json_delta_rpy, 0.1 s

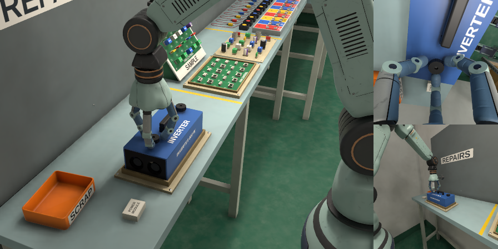R 407 44 97, -1 0 -100, -97 26 1, 31, tips 0 -24 147, 20 13 146, -20 12 146. Base. Camera 48 700 613, 33 -77 -54, -92 -39 0

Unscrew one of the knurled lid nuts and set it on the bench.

{"arm": {"position": {"x": 0.0, "y": 0.0, "z": 7.0}, "rotation": {"roll": 0.0, "pitch": 0.0, "yaw": -0.5}, "grip": 0.20, "thumb": {"thumb_x": 0.0, "thumb_y": 3.8, "thumb_z": 0.0}, "index": {"index_x": -1.9, "index_y": -2.4, "index_z": 0.0}, "middle": {"middle_x": 2.7, "middle_y": -1.2, "middle_z": 0.0}}}
